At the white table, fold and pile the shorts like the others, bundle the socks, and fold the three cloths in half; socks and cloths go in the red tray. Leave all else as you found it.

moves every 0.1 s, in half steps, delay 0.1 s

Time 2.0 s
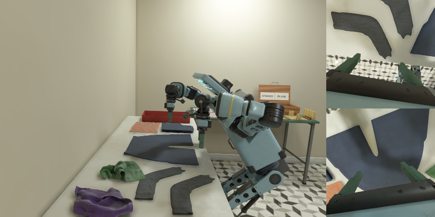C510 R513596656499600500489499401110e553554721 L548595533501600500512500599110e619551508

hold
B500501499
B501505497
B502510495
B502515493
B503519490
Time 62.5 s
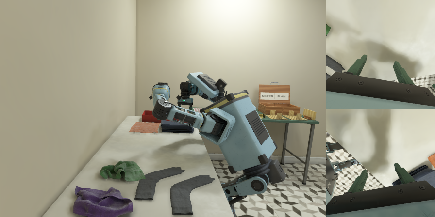C510 R540593687500600500412500547076e587556746 L498593654500600500547500588076e498563581

B473539513
B473540513
B473541513
B473540513
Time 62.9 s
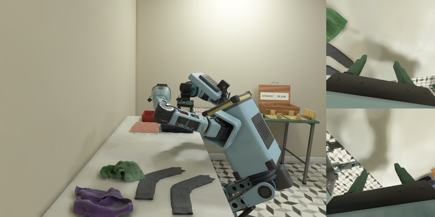C510 R539593663500600500410500544076e583556724 L497593628500600500543500590076e500563555

B473540514
B474539513
B474539513
B474539513
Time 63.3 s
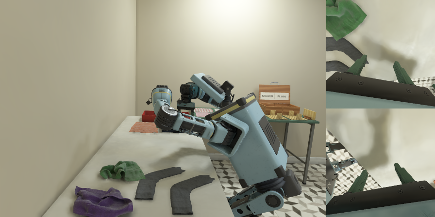C510 R537593638500600500408500540076e579556700 L497593601500600500540500592076e503563529

B474538513
B475537512
B475537512
B476536512
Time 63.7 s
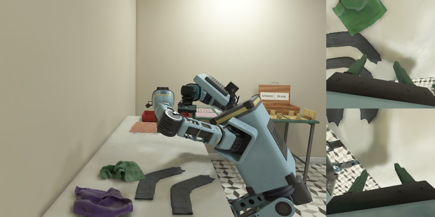C510 R537593614500600500407500537076e577556678 L499593576500600500536500593076e508563504

B477534512
B478533511
B479532511
B479531510
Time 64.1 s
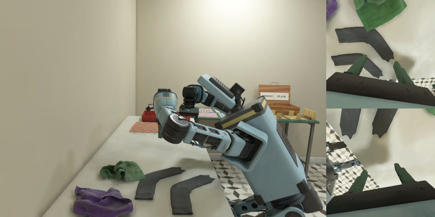C510 R538593593500600500406500533076e575556658 L501593553500600500533500594076e512563481

B480530510
B481529510
B482527509
B484525508
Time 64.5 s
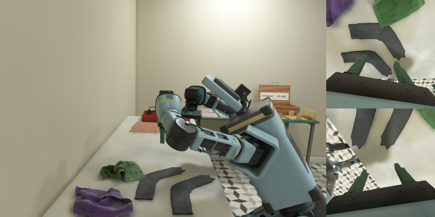C510 R539593574500600500405500530076e574556640 L503593532500600500530500595076e517563462

B485523507
B486521507
B487519507
B488517506
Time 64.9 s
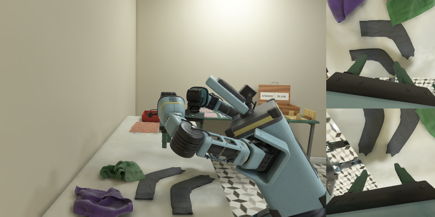C510 R540593559500600500404500528076e574556627 L506593517500600500528500596076e521563447

B489516505
B491514504
B493512504
B494509503
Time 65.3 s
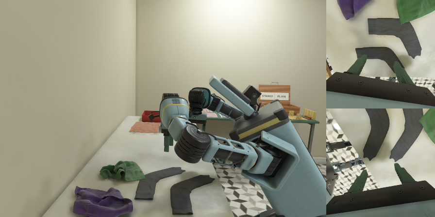C510 R542593549500600500404500527076e574556617 L508593507500600500526500597076e524563436

B495507503
B496505502
B498503501
hold
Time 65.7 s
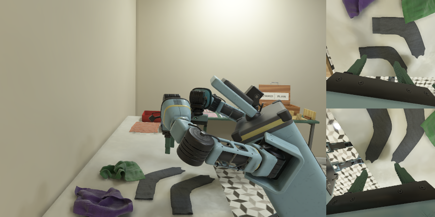C510 R542593545500600500403500526076e574556613 L509593502500600500525500597076e526563431

hold
hold
hold
R494510505500492500500 L490510498500498500500
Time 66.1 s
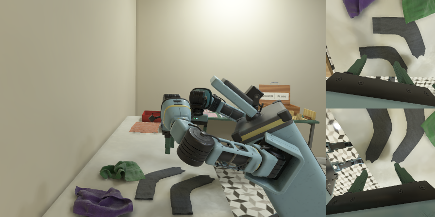C510 R542593545500600500403500526076e574556612 L508593502500600500525500597076e526563431

R484522513500482500493 L481522498500496500493
R478528518500478500500 L476528501500496500500
R478528518500476500500 L473528500500496500500
R477532521500474500500 L472532499500494500500
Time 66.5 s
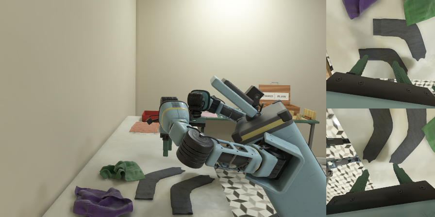C510 R539597547500600500401500515069e573559614 L505597502500600500523500597069e525565431

R473536523500472500490 L470536498500494500490
R470538524500468500500 L466540499500494500500
R469542527500466500500 L463542499500494500500
R469542527500466500500 L463542499501494502500
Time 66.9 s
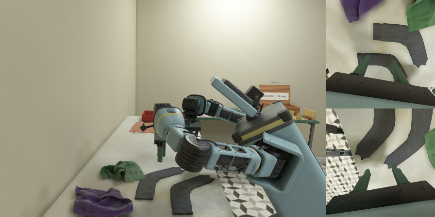C510 R534604552500600500400500493059e572565616 L498604501501600500519500598059e524569432

R469542527500464500490 L463542499501492502490
R472538524498466501500 L466540499500494500500
R473536523498470501493 L468536499500494500493
R475534522500472500500 L470534499500494500500e496508506
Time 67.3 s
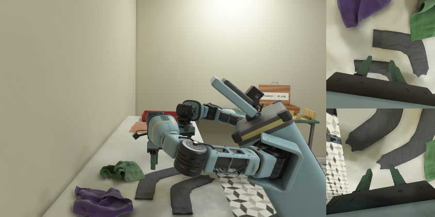C510 R527613557500600500405500468049e572572618 L490613501500600500514500599049e522573433

R478530518501476502500 L473530500500496500500
R479526515501478502500 L477526498498496501500
R482522514500480500500 L479522499499496503500
R491514509500488500500 L488512499501498502500
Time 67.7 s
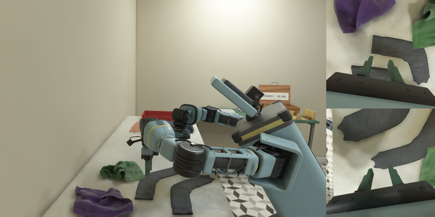C510 R522620562500600500413500450042e572576619 L484620501500600500510500600042e521575435

R497504504 L496504500
L500500500
hold
hold
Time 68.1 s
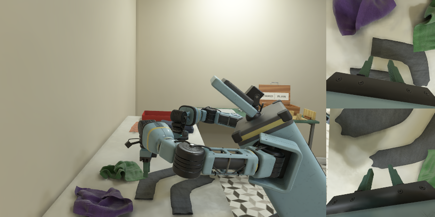C510 R520622563500600500416500445042e572577620 L483622501500600500509500600042e521576435

hold
R497518504 L496518497
R495538507500502500500 L494538492500498500500
R494554510 L493554490
R496560509500502500500 L493560490
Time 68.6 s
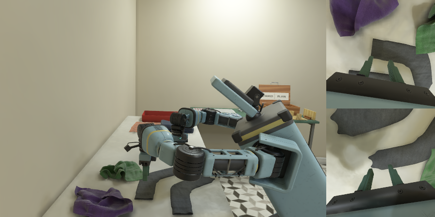C510 R520627564500600500416500446042e572580620 L482627500500600500508500600042e521578435

R497562508500504500500 L494562492500498500500
R497560504 L495560496
R499554503 L499554498
R500544500 L502544499
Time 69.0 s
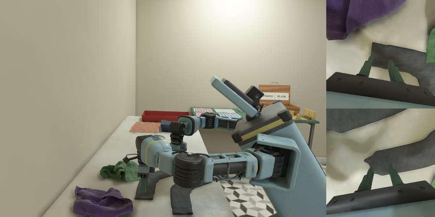C510 R519640565500600500415500448042e572587621 L481641499500600500507500600042e521584434

R500524500 L500524500
R500508500
L500500500
hold
hold
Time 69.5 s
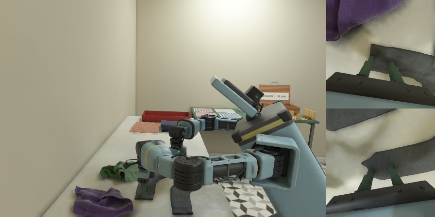C510 R519645565500600500415500448042e572590621 L481645499500600500507500600042e521587434

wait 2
R500506500 L500506500
R500514500 L500512500e500498500
R500518500e500502500 L500516500
R500514500 L500514500
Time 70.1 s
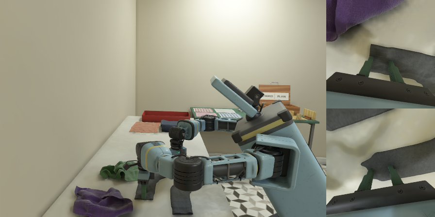C510 R519647565500600500415500448042e572591621 L481647499500600500507500600042e521587434

R500514500 L500514500
hold
hold
R496512497501500497490 L499512503499500498490
R495512496501500497490 L501510506499500498490
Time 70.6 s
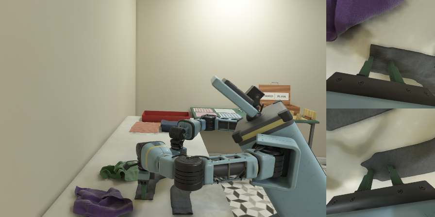C510 R519647565499600500415499448041e572590621 L481647499499600501507499600042e521586433

R494512496499500498492 L500510509499500498490
R494510496499500498490 L500510509
R494510496 L500510509
R494512496502500499490 L502510508
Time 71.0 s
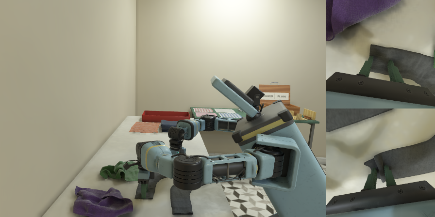C510 R518647564499600500415499448022e571590620 L481647500500600501507499600037e521587435

R494512496500500500490 L502510508498500501490
R494510496501500497494 L501510511500500500490
R490510494499500498494 L501510511499500498490
R490512494 L501510511499500498490
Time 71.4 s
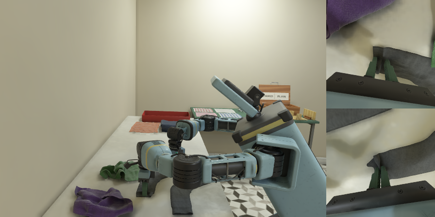C510 R516647564500600500415500448004e571590618 L481647502499600501507499600015e520587436

R493512495 L499510507499500498493
L500510504500500500494
hold
hold
